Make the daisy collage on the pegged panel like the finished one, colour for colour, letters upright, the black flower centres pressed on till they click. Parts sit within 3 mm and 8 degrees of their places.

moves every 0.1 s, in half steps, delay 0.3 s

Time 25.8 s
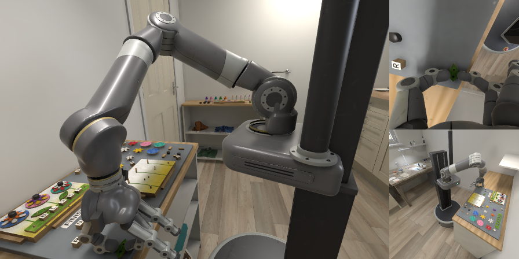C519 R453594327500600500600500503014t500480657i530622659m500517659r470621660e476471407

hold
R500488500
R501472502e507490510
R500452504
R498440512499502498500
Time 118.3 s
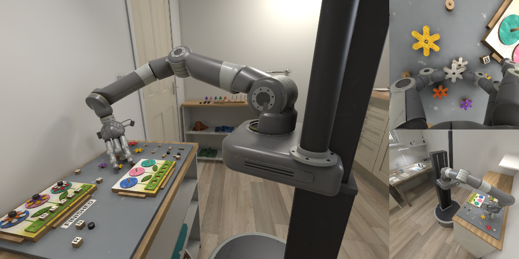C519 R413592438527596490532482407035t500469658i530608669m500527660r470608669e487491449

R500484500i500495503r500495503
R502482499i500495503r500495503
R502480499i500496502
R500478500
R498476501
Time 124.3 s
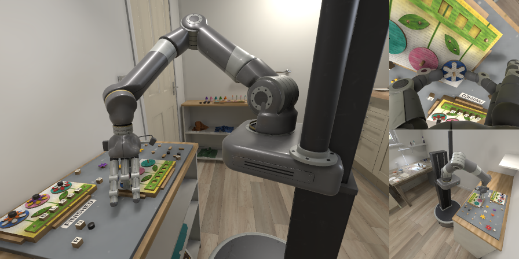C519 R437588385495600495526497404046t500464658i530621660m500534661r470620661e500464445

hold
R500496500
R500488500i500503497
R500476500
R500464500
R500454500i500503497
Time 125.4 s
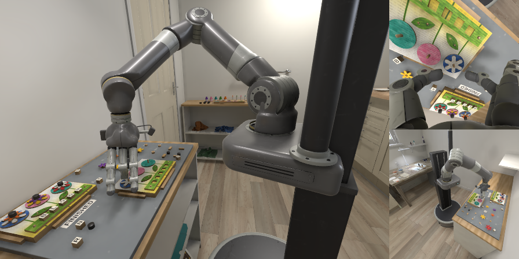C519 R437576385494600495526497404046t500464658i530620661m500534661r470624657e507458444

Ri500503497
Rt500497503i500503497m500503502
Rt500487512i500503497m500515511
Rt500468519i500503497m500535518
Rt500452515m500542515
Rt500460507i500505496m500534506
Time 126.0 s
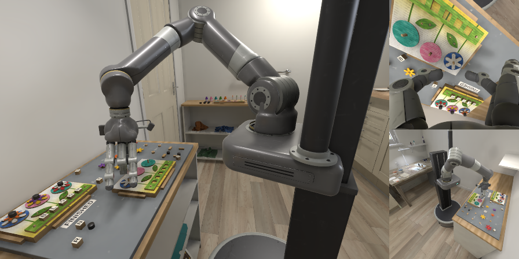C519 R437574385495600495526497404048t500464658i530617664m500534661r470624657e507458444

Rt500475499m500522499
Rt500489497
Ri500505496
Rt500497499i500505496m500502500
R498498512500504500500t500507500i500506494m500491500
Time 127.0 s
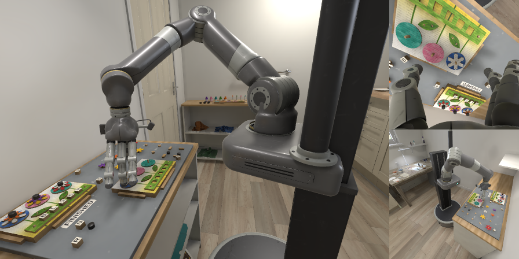C519 R436574387495600495522497403143t500415677i530620661m500581679r470624657e508458445

R481498597501588497500t500507500m500488500e515496509
R482500595501588497500t500507499m500488500e509498505
R479500592501590497500t500508499m500488500e503500503
R480500589500590496500t500508500m500488500e499504503
R481500591498590496500t500509500m500488500e498506505
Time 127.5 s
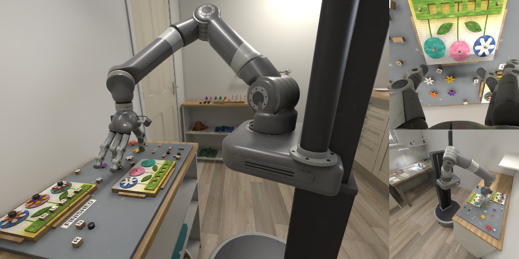C519 R432574411495600499458497409114t500427676i530619662m500564678r470624657e513456448

R480500594499588498500t500509500m500488500e497510508
R480502596499584498500t500510500m500488500e494514511
R480508594499574498500t500510500m500495500e491520515
R482518580500558500500t500510500m500495500e489524516
R488528558500538500500t500511500m500496500
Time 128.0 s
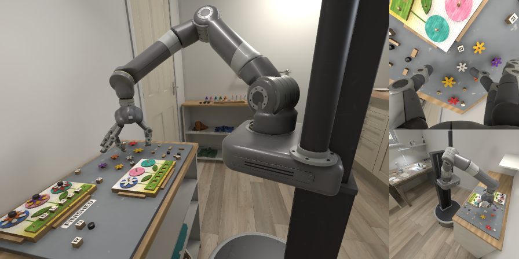C519 R427574437499600501404499473083t500439676i530619662m500545678r470624657e513458450

R493532534500520500500t500512500
R496530515t500512500
R498522505t500502499i500505496m500495499r500499501
Rt500503499i500502499m500492498r500496504
R502500499501500502500t500501500i500505495m500499500r500501500
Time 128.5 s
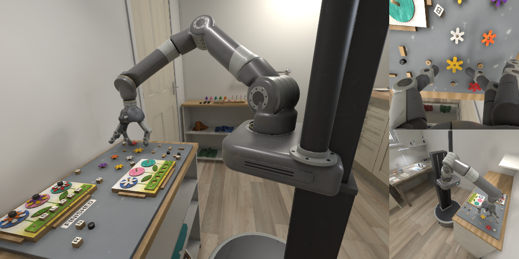C519 R423580456501600499402501521060t500454676i530619662m500537678r470624657e510465454

Rt500505500i500502498m500497500r500498502
Rt500502500i500504497m500505501r500502498
Rt500502500r500501499
hold
hold
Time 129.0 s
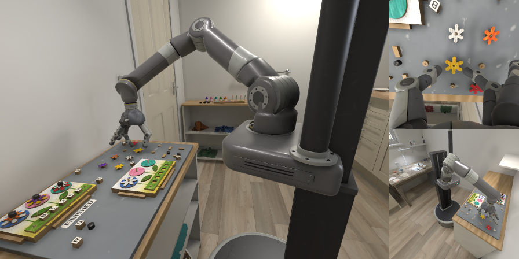C519 R423582456500600500402500522049t500460676i530623659m500532677r470624658e510466454

Rt500501500i500502498
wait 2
R500510500
R499522498502500499500
R499526498
R500522500
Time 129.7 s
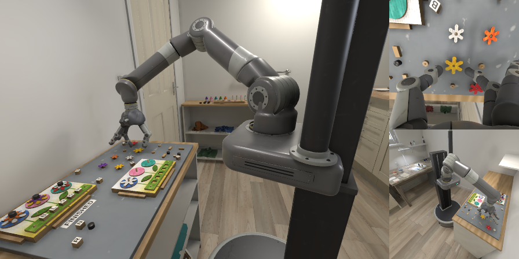C519 R423583456500600500402500522051t500462676i530623658m500536678r470625657e510466454

R503518501
R502514499
R500506500
hold
hold
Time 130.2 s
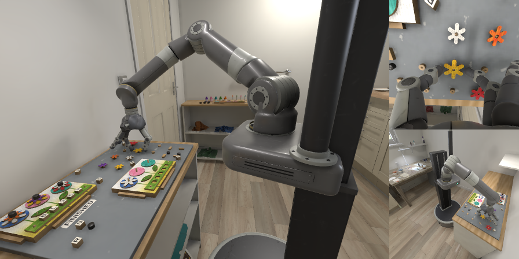C519 R423588456500600500402500522051t500462676i530623659m500536678r470625657e508468455

Rt500508500i500502498m500492500
Rt500501500i500501499m500498500r500499501
Rt500503499i500499501m500495499r500495505
Rt500503499i500497502m500496499r500493506
Rt500503500i500496503r500493505
Rr500495504
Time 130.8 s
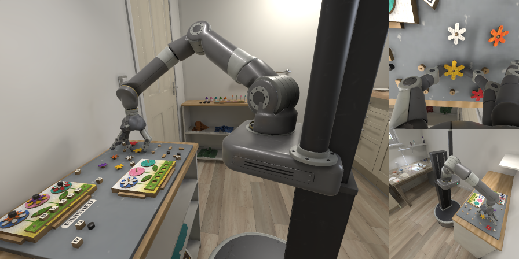C519 R423589456500600500402500522043t500465676i530622659m500532678r470624657e508468455

Rt500502500i500494505m500498500r500494504
Ri500493505r500494504
Rt500502500i500495503m500497500
hold
Ri500498501
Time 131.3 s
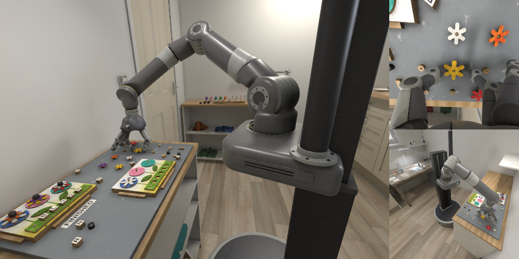C519 R423589456500600500402500522038t500467675i530617663m500529677r470615665e507469455

Rt500503500
hold
Rm500497499
Rm500496499
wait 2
R500488500
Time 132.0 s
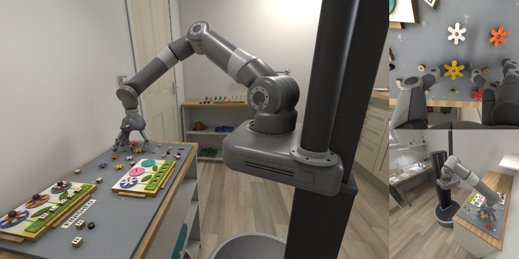C519 R423589456500600500402500522037t500468676i530610668m500528677r470611667e507469455

R499470498
R503450492e517476493
R506440480
R516448447
R524464415
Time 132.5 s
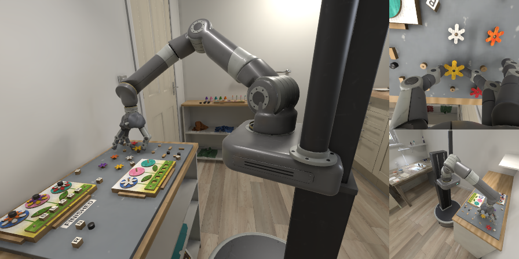C519 R423583455500600501402500522037t500468676i530610668m500528677r470611667e510465454

R530482393
R534496387e505468467
R534500387
R533500390
R532502397
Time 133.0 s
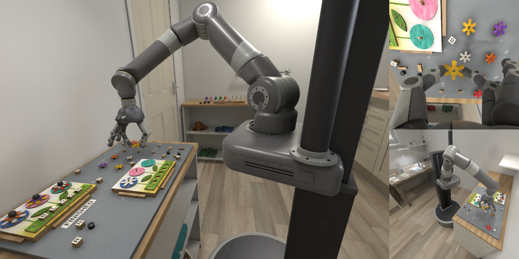C519 R429575436500600501402500522037t500468676i530610668m500528677r470611667e513456447

R526506410
R520514430
R516522447e483506492
R510526467
R504524485
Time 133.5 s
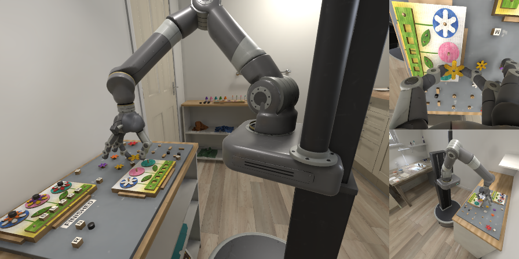C519 R437576408500600501402500522037t500468676i530610668m500528677r470611667e512449437

R502514495
hold
hold
hold
hold
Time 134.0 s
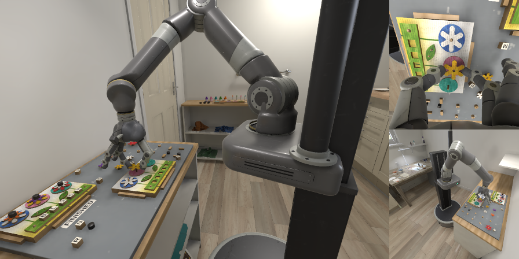C519 R438581402500600501402500522037t500468676i530610668m500528677r470611667e508450435

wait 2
R499502503
R499502503500502500500
R501504502
R500504500
R500506500
R500508500
R500508500
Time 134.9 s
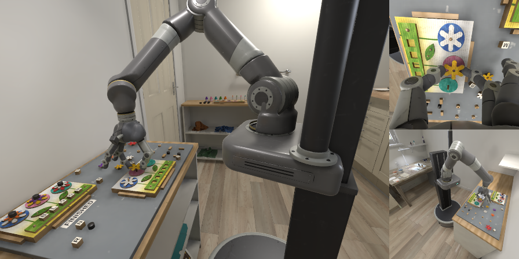C519 R438582402500600500403500523037t500468676i530610668m500528677r470611667e508451435

R500506500
hold
hold
R500500500
hold
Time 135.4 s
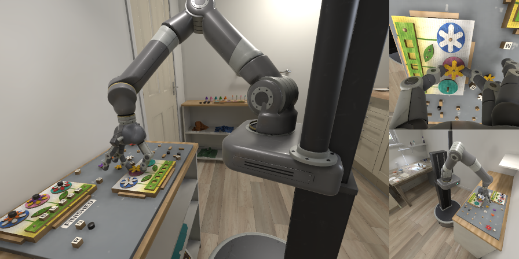C519 R438583402500600500403500523037t500468676i530610668m500528677r470611667e507452436

Rm500498500
Rt500501500m500499500
Rt500499500m500501500
Rt500497500m500502500
Rt500496500m500503500
Rt500495500m500505500
Rm500504500
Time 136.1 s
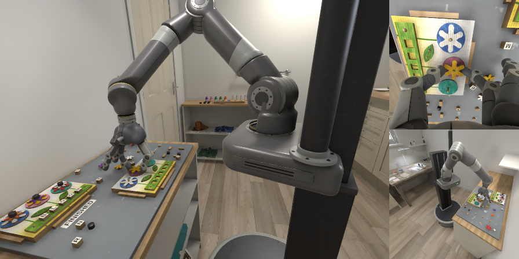C519 R438583402500600500403500522039t500467676i530610668m500530678r470611667e507452436

Ri500504497r500504497
Ri500509494r500509494
Ri500510492m500501500r500510493
Ri500509493r500508494
Ri500506495r500505496
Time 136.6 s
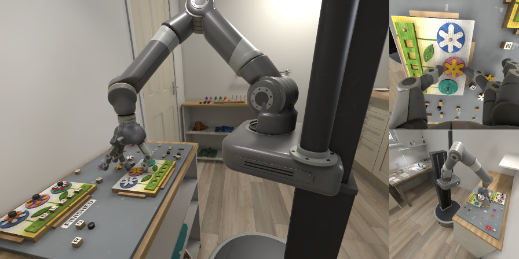C519 R438583402500600500403500522049t500462676i530612666m500534678r470613666e507452436

R501496502m500501500
R498480505
R495462513500502500500i500501499r500501499
R485458541500512500500
R472466571500522500500
